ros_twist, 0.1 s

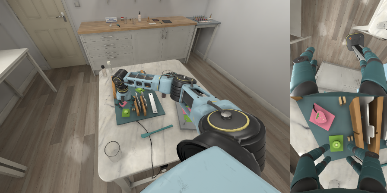R 543 -290 84, -1 0 -100, -70 -72 0, 40, tips 19 -28 131, 19 28 131, -19 28 131, -19 -28 131. L 359 371 475, 0 0 -100, -19 -98 0, 112, tips 19 66 131, 19 -66 131, -19 -66 131, -19 66 131. Base. Head -43 46. Camera 113 -54 654, 51 -48 -71, -68 -73 0

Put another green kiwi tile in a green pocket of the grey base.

right_twist: {linear: {x: 0.002, y: 0.008, z: -0.042}, angular: {x: 0.02, y: 0.00, z: 0.04}}
right_gripper: {position: 0.041}
right_thumb: {thumb_x: 0.000, thumb_y: 0.000, thumb_z: 0.000}
right_index: {index_x: 0.000, index_y: 0.000, index_z: 0.000}
right_middle: {middle_x: 0.000, middle_y: 0.000, middle_z: 0.000}
right_ring: {ring_x: 0.000, ring_y: 0.000, ring_z: 0.000}
left_twist: {linear: {x: 0.000, y: 0.000, z: 0.000}, angular: {x: 0.00, y: 0.00, z: 0.00}}
left_gripper: {position: 0.112}
left_thumb: {thumb_x: 0.000, thumb_y: 0.000, thumb_z: 0.000}
left_index: {index_x: 0.000, index_y: 0.000, index_z: 0.000}
left_middle: {middle_x: 0.000, middle_y: 0.000, middle_z: 0.000}
left_ring: {ring_x: 0.000, ring_y: 0.000, ring_z: 0.000}
cmd_vel: {linear: {x: 0.000, y: 0.000}, angular: {z: 0.00}}
head: {pan: 0.00, tilt: 0.00}
